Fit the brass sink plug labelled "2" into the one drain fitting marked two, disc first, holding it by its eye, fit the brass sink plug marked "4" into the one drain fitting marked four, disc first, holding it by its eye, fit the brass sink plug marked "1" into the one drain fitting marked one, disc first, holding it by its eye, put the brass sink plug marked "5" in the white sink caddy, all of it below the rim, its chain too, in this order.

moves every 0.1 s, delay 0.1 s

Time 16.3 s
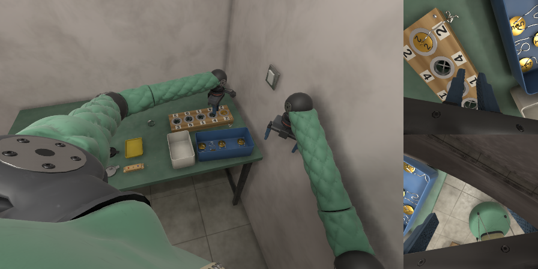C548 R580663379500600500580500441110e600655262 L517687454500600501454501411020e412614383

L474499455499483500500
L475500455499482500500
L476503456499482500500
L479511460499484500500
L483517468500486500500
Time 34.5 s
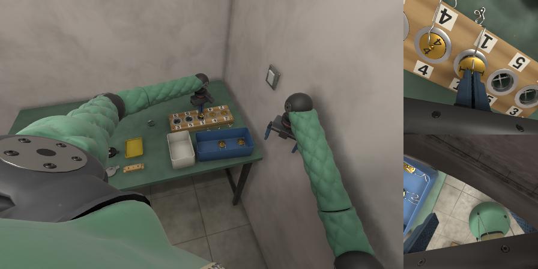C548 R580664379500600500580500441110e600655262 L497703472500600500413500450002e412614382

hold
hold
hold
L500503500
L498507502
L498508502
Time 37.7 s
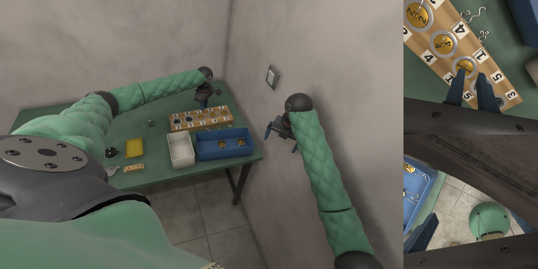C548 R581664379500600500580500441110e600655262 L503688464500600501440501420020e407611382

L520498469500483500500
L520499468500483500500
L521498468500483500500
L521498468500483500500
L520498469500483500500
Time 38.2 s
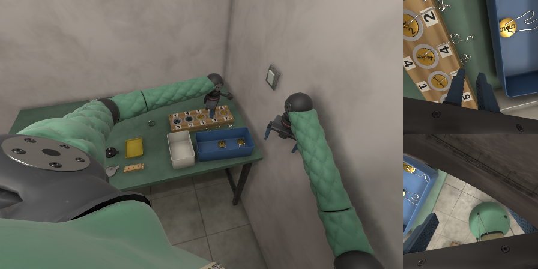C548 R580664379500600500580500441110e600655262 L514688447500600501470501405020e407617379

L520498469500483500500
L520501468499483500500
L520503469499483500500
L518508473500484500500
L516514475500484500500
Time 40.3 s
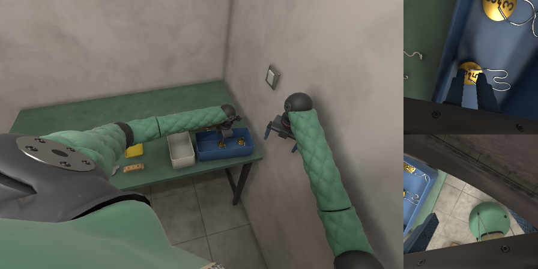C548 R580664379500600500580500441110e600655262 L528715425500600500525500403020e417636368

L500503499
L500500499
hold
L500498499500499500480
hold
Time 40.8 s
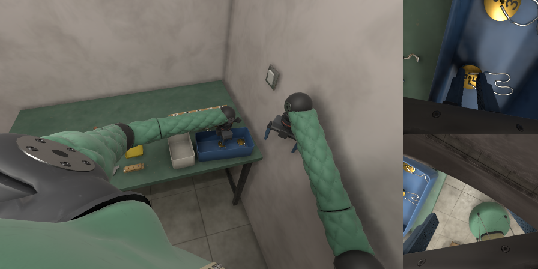C548 R580664379500600500580500441110e600655263 L528718425500600500525500403020e418637368

hold
hold
hold
hold
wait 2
L500490498
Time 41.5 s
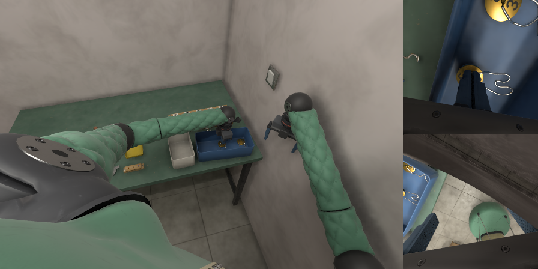C548 R580664379500600500580500441110e600655263 L528718425500600500526500403002e418637368

L500480498
L500466499
L500454499
L501447499
L500445499
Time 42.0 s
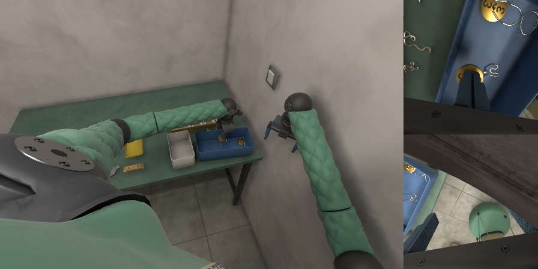C548 R580664379500600500580500441110e600655262 L528701425500600500526500403002e414633370

L500445498
L501443498e501482514
L501445498
L500445499
L500443499
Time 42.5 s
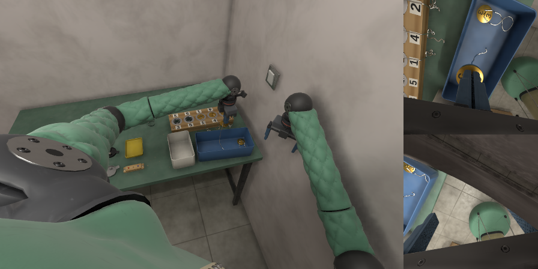C548 R580664379500600500580500441110e600655262 L528672425500600500526500403002e411624376

L500445498
L500444498
L499446498e506482513
L491446497e494469516
L480452494e480458515
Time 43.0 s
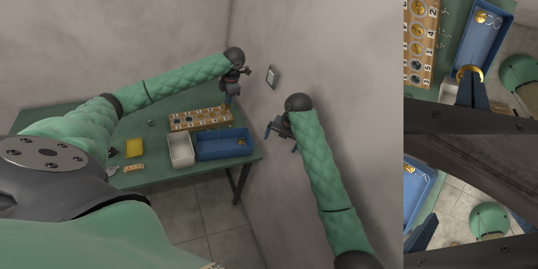C548 R580664379500600500580500441110e600655262 L528642424500600500526500403002e411614382

L465467490e467460506
L454480487e456471494
L449491486
L447497486
L449499486
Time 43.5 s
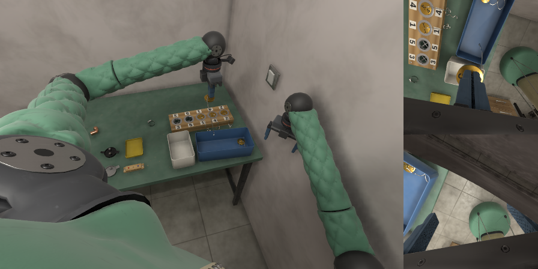C548 R580663379500600500580500441110e600655262 L505630420500600501526500403002e389594382

L449500486
L449503486
L452509487
L462521489
L475531492
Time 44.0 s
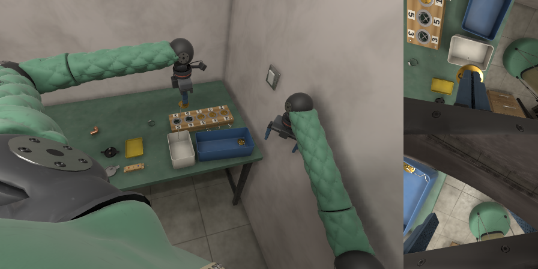C548 R581664379500600500580500441110e601655262 L479634414500600500526500403002e362577370

L488528496
R501499499 L497518499
L500508499
hold
R500498498
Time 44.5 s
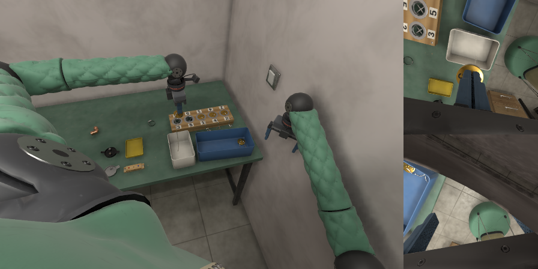C548 R581664379500600500580500441110e601655262 L474646413500600500526500403002e357574366

L499497497
hold
hold
hold
hold
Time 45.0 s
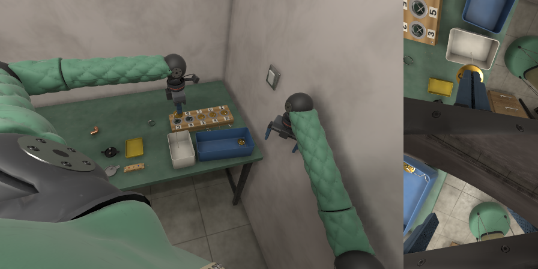C548 R581664379500600500580500441110e601655263 L474645413500600500526500403002e357574366

hold
hold
hold
hold
hold
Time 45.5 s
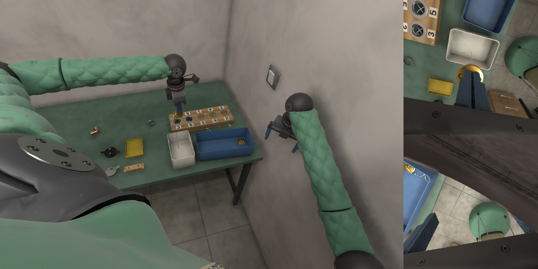C548 R581664379500600500580500441110e601655262 L474645412500600500526500403002e357574366

hold
hold
hold
hold
hold
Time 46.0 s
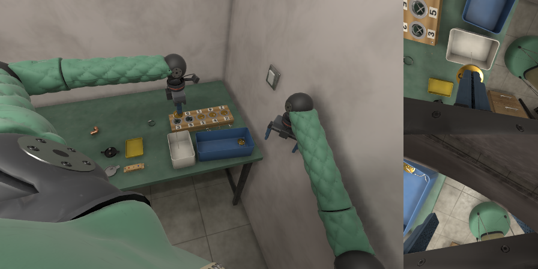C548 R581664379500600500580500441110e601655262 L474645412500600500526500403002e357574366

hold
hold
hold
hold
hold
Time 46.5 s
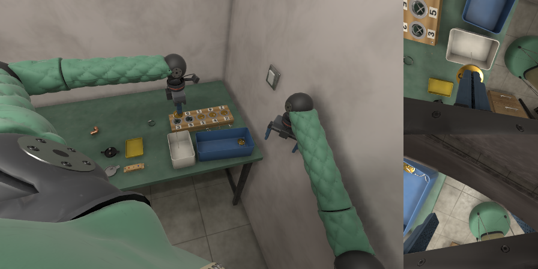C548 R581664379500600500580500441110e601655262 L474645412500600500526500403002e357574366

hold
hold
hold
hold
hold
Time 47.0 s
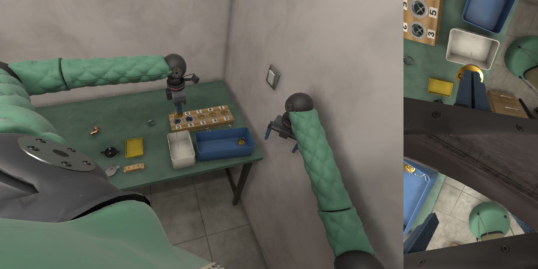C548 R581664379500600500580500441110e601655262 L474645412500600500526500403002e357574366

hold
hold
hold
L501506498
L501517498
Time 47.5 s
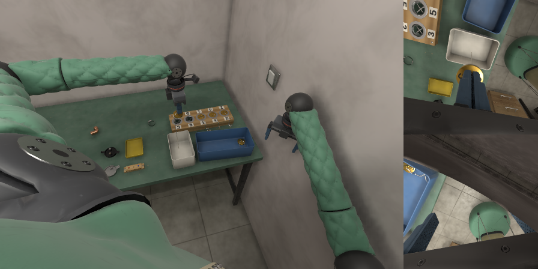C548 R581664379500600500580500441110e601655262 L474646413500600500526500403002e357574366

L500530499
L500540499
L500548498
L500550499
L500551499
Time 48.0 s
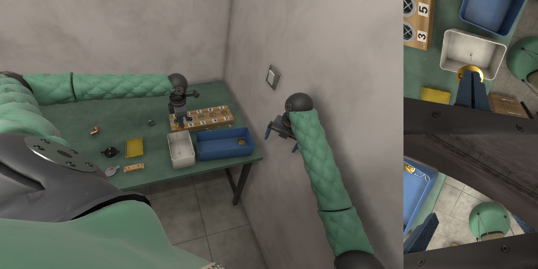C548 R581664379500600500580500441110e601655263 L474668413500600500526500403002e359582366

L500550498
L500551499
L499550502
L497549507
L496547512
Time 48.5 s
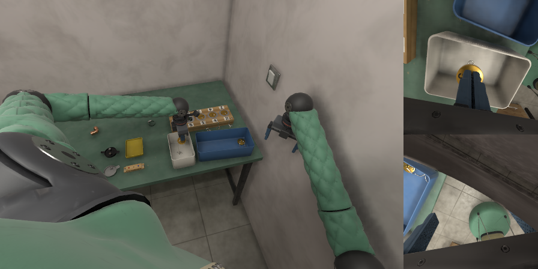C548 R581664379500600500580500441110e601655263 L473697414500600500526500403002e364597364

L496536512
L497527509
L498516505
L499510502
L500508500
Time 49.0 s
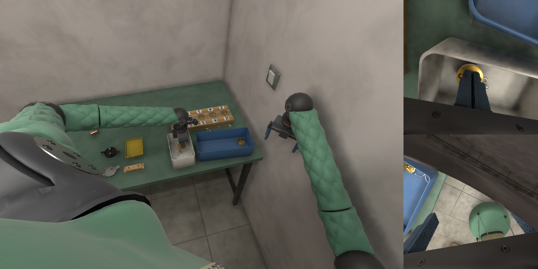C548 R581664379500600500580500441110e601655262 L472715419500600500526500403002e370607363

L500507499
L500503499
hold
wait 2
L500498499500500500518
hold
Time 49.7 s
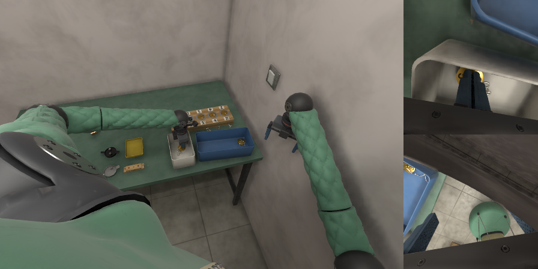C548 R581664379500600500580500441110e601655262 L472718420500600500526500403002e371609363

hold
hold
L500497499
L500490499
L500481498
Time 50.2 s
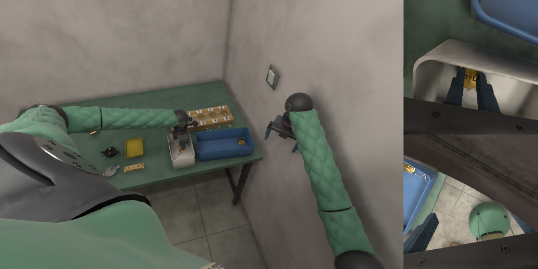C548 R581664379500600500580500441110e601655263 L472717420500600500526500403020e371609363

L500467498
L500456498
L500449499
L500448499
L500450499
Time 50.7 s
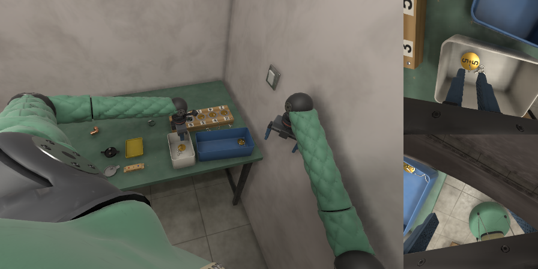C548 R581664379500600500580500441110e601655262 L472696420500600500526500403020e366599364

L501455498
L501466499
L499478499
L500489498
hold
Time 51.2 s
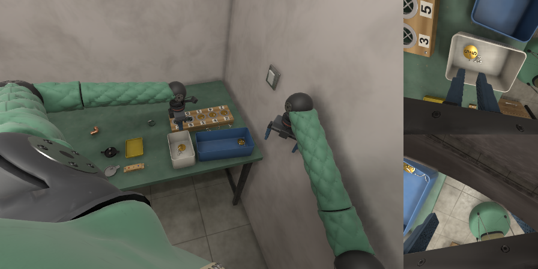C548 R581664379500600500580500441110e601655263 L471678420500600500526500403020e362589365

L500498499
hold
hold
hold
hold
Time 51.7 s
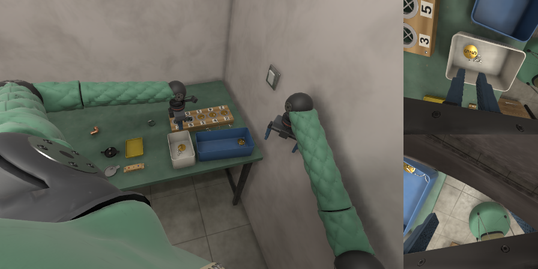C548 R581664379500600500580500441110e601655262 L472678420500600500526500403020e362589365

hold
hold
hold
hold
hold
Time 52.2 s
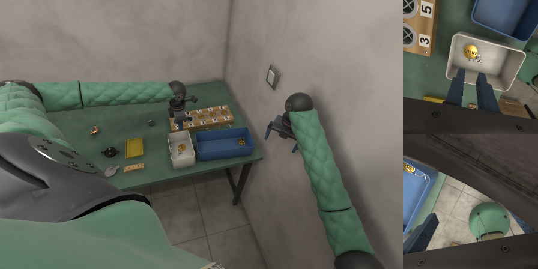C548 R581664379500600500580500441110e601655262 L471678420500600500526500403020e362589365

done
